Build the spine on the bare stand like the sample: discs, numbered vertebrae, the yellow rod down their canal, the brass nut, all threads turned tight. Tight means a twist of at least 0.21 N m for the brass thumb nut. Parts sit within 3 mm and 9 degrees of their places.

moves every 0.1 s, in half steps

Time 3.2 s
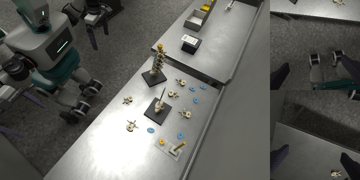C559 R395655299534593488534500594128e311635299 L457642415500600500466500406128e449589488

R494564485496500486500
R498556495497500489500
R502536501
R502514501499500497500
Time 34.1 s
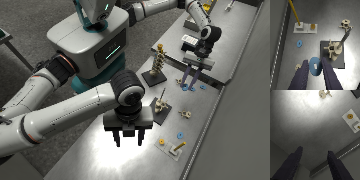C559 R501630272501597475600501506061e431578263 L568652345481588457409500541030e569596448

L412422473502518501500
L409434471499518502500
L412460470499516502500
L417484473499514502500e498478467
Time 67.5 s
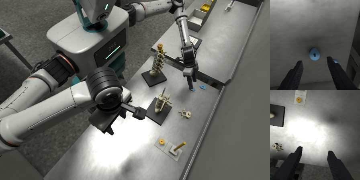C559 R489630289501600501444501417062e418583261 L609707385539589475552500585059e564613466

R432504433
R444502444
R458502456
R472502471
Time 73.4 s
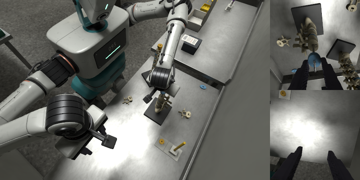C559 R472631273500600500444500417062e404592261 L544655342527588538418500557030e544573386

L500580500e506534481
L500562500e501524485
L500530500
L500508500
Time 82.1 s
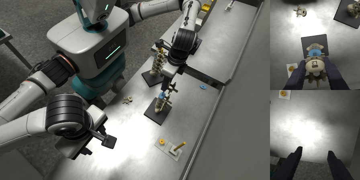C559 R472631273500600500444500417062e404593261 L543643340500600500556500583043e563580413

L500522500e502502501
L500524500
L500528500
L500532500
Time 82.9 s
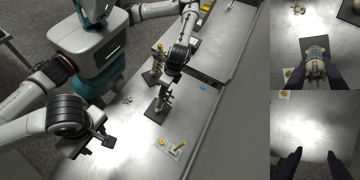C559 R472631273500600500444500417062e404592261 L543660340500600500556500583043e565586412

L500524500
L500508500
L500502500
hold
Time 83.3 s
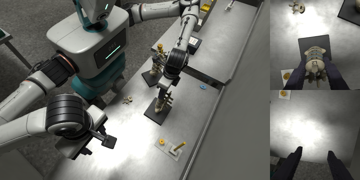C559 R472631273500600500444500417062e404592261 L543663340500600500556500583043e566588411

hold
L500500500500500500516
hold
hold
hold
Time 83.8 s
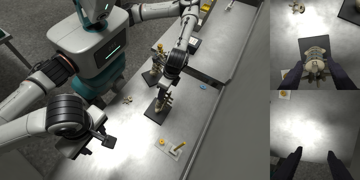C559 R472631273500600500444500417062e404592261 L543663340500600500556500583059e566588411

L500486500
L500462500
L504438500500496500500
L512422500500492500500e486462508
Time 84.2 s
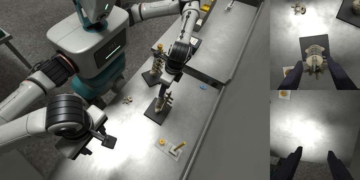C559 R472631273500600500444500417062e404592261 L543656340500600500555500584059e565585412

L540438497499482497514
L578478495497468496500
L604516493498460495500
L609538493498460495500e509520500
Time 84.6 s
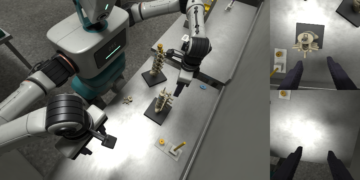C559 R472631273500600500444500417062e404592261 L561650339503600499532500595070e565583415

L605544491498460492500e507520495
L605546491498460492500e507524488
L605548496499460493500
L604552502500460491500
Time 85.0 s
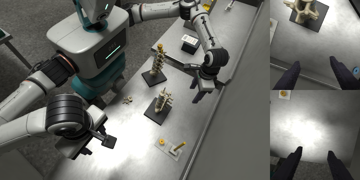C559 R472631273500600500444500417062e404592261 L585661338508600500501499600073e566589412

L600554513500460491500
L593558526500460491500
L584562541500460491500e509528505
L577562555500460491500e511528517
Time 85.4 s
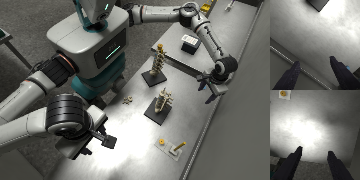C559 R472631273500600500444500417062e404592261 L604674345513599505471499596073e568596410

L567562566502460492500e510526528
L556564576504460493500e511526531
L552562581504460493500e510526533
L549562581503460495500e508528532
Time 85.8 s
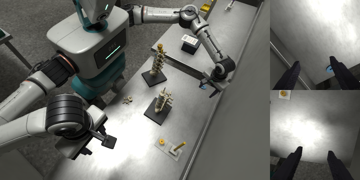C559 R472631273500600500444500417062e404593261 L617688362515598511442499582073e570602417

L549560581503462495500e507528524
L546560582506462494500
L542556573505464496500
L538548564505468496500
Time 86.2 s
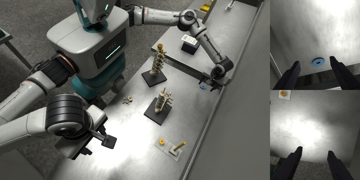C559 R472631273500600500444500417062e404593261 L627701379514597519422499562073e571610420

L532538554505474496500
L523530542504480497500
L515520526501488498500
hold
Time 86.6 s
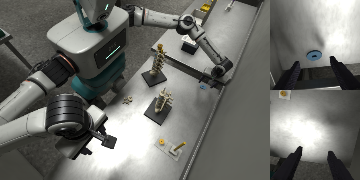C559 R472631273500600500444500417062e404593261 L632706387513597522414500551073e571616420

hold
hold
L500500500
L502506501500498500500
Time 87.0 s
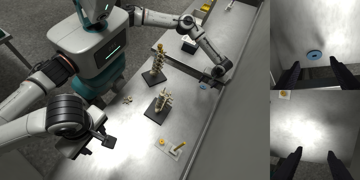C559 R472631273500600500444500417062e404593261 L632706387513597522414500551073e571616420

L503528506500492500500
L504552509500488500500
L505552507500490500500
L504536505500494500466
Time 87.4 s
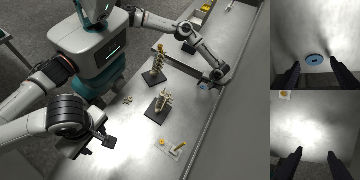C559 R472631273500600500444500417062e404593261 L633715389511597523411499545073e570623416

L503518504
hold
L502502501
hold
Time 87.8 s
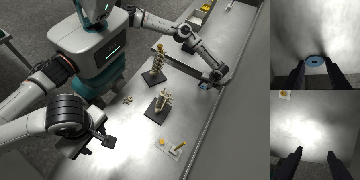C559 R472631273500600500444500417062e404592261 L633718389511597523410500544046e570625415

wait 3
L500500500500500500493
hold
hold
L500472500500502500504e506472510
L495444497500506500500
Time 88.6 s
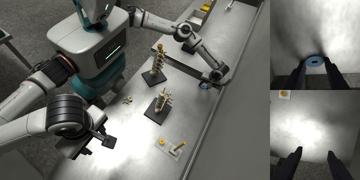C559 R472631273500600500444500417062e404592261 L633715389512597523411500545045e570622416

L475430491494516503500
L452428483489528508500
L430426473481538515500
L411428467473542524500
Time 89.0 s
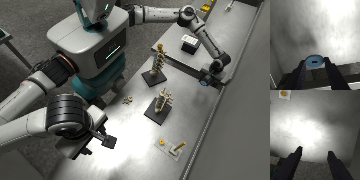C559 R472631273500600500444500417062e404592261 L624700385511599513421500562045e572609432

L398428465467544535500e492468573
Re499496502 L393430462466544541500
L392430464470544543500
L391428466475544541500
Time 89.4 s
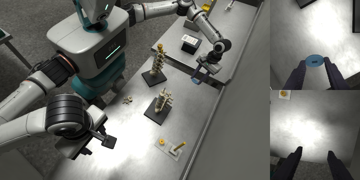C559 R472630273500600500444500417062e404592261 L601684378484598490446500584045e570604446

L394428469481546535500
L397428471488546526500
L400430475497544510500
L403432477502544496500e497464485
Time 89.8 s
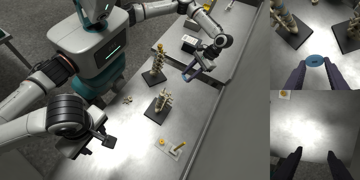C559 R472631273500600500444500417062e404592261 L578668372464593491478500597045e570601446

L410432476503544481500e494450481
L415434476502544467500e491442479
L418436476499544456500e487438474
L420434472495544451500e482434470
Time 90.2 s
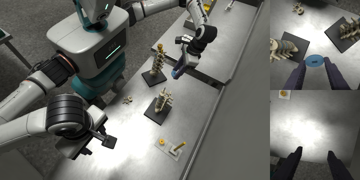C559 R472631273500600500444500417062e404592261 L559653367486599502512500599045e568589441

L423436462489544453500e478432461
L426440453486542458500e474434452
L446458441488538468500e476452444
L470480429490534481500e484474441
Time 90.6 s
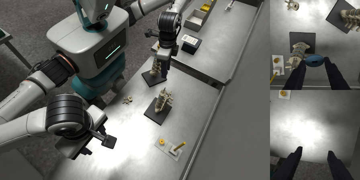C559 R472631273500600500444500417062e404592261 L544641358516598493540500592045e563575430

L492498432494528490500
L506508444497522496500
L507508467498512499500
L504504489
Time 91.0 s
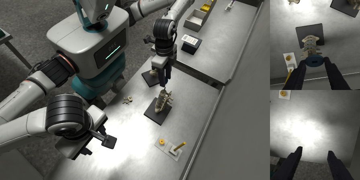C559 R472631273500600500444500417062e404592261 L543641345521597487557499582045e562575421

hold
hold
L502502488500498500500
L507504474500494500500
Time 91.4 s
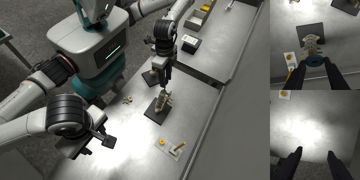C559 R472631273500600500444500417062e404592261 L543641344521597486557500582045e562575420

L507506474
L504506484
L502508492
L501510498497500501500
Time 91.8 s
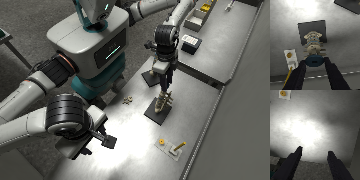C559 R472631273500600500444500417062e404592261 L544643340522597486555500584045e562576417

L500516500
L500520500
L500524500
L500528500
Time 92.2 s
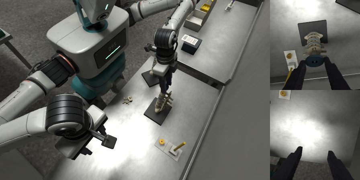C559 R472631273500600500444500417062e404592261 L544647339521597485555500584045e563578417

L500534500e503508495
L500536500e503508495
L499528502
L500520500
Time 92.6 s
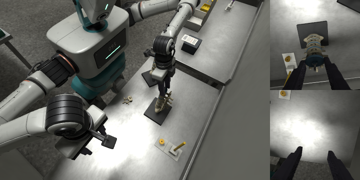C559 R472631273500600500444500417062e404592261 L544654340521597486555500584045e564580416

L500516500
L500514500
L500510500
hold
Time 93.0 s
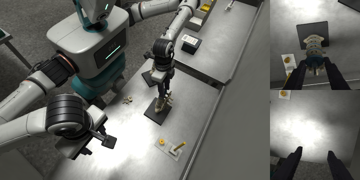C559 R472631273500600500444500417062e404592261 L544657339521597485555501584045e564581415

hold
hold
L500500500500500500516
hold
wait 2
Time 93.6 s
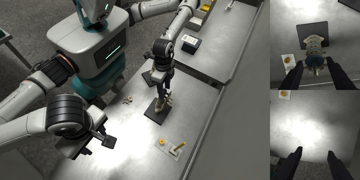C559 R472631273500600500444500417062e404592261 L544657340521597486555500584061e564581415

hold
hold
L500486500
L500460500
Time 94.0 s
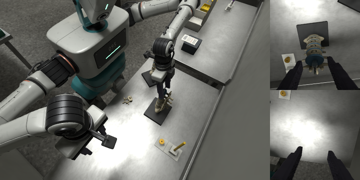C559 R472631273500600500444500417062e404592261 L544655340521597486555500584061e564581415

L487456507502492501500
L465480518504476505500
L447522526505464507509e487486474
L436562529504454509500e490500465
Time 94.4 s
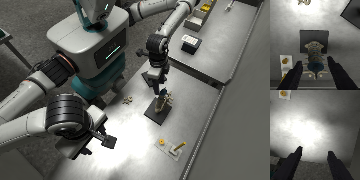C559 R472631273500600500444500417062e404592261 L537653343520598491541500591061e562577413

L433588532503450511500e496518457
L430596532502448513500e499528456
L431596531500448512500e499532456
L431596531500448512500e498540453
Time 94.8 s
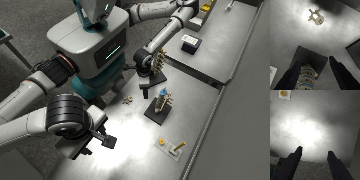C559 R472631273500600500444500417062e404592261 L520676351513599500498500600070e560582403

L432594529500448513500e499546456
L433592527498448512500
L436586525496452511500
L442576523495458509500
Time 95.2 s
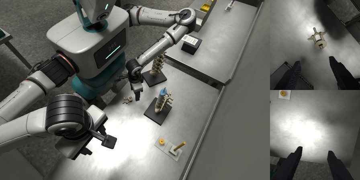C559 R472631273500600500444500417062e404592261 L506696357504600502461500592070e560594393

L454562518496464507500
L466548513496472507500
L477532508497482505500
hold
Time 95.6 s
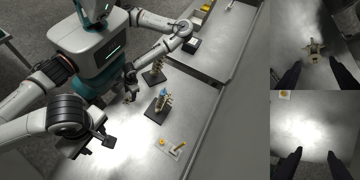C559 R472631273500600500444500417062e404592261 L499705360500600500445500584070e559603389

hold
L500498500
hold
L501516498
L501544498500498500500
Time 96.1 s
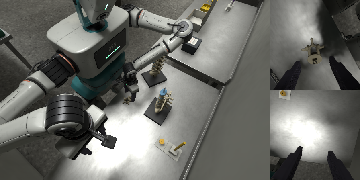C559 R472631273500600500444500417062e404592261 L499707360500600500445500584070e559604389

L501554498e491532484
L500544500e492522486
L500528500500500500466e495518493
L500512500e502514501
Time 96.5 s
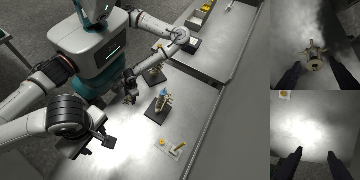C559 R472631273500600500444500417062e404592261 L499716360500600500444500583070e558610386

L500504500e500504500
hold
hold
hold
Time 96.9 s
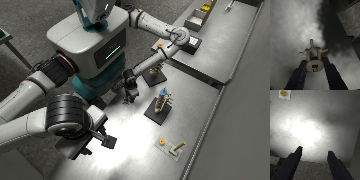C559 R472631273500600500444500417062e404592261 L499717360500600500444500583040e558611386

hold
L500500500500500500494
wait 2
L500472500500498500500
L504442500500492500500
L515420501502474496500
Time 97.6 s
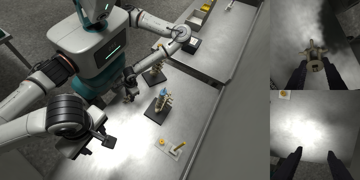C559 R472631273500600500444500417062e404592261 L500711359500600500442500582040e559606388

L528406504506454494500
L540398506512444491500
L547394510517440489500
L551392512522438489500e495430534
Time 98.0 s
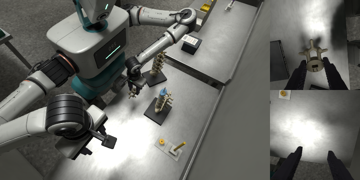C559 R472631273500600500444500417062e404592261 L508688361505600509415500553040e561592395

L551392512524436490500
L550392509519436494500
L550392504513438498500
L549392495505438498500e497452555
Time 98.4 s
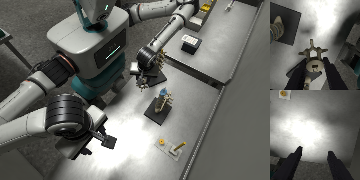C559 R472631273500600500444500417062e404592261 L519664363501597524400499507040e561580406

L545394479496436498500e492452553
L542402457487438495500e488458539
L541410438481438492500e483460523
L541424420481438489500e477464501
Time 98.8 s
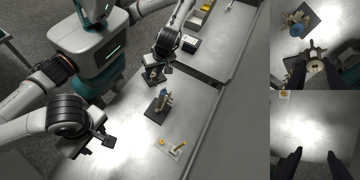C559 R472631273500600500444500417062e404592261 L527644356494599516406500465040e558570415

L545444413481440489500e475470484
L556480430485448490500
L566514458490454490500
L560530482494464494500
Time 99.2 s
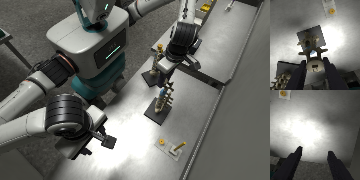C559 R472631273500600500444500417062e404592261 L540636339498600502433500426040e555567412

L544528494497474496500
L524518497499486497500
hold
hold
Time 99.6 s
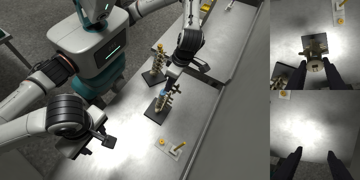C559 R472631273500600500444500417062e404592261 L546640338500600500443500418040e556569412

hold
hold
L486504508
L475510516500502500500
L482512513
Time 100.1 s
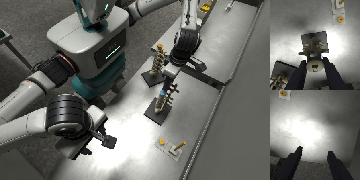C559 R472631273500600500444500417062e404592261 L543642340500600500442500418040e557569413

L493512505
L500516500e500500500
L500522500
L500524500
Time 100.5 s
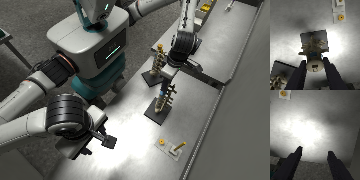C559 R472631273500600500444500417062e404592261 L543645340500600500442500418040e557569413

L500528500
L500532500
L500532500
L500526500
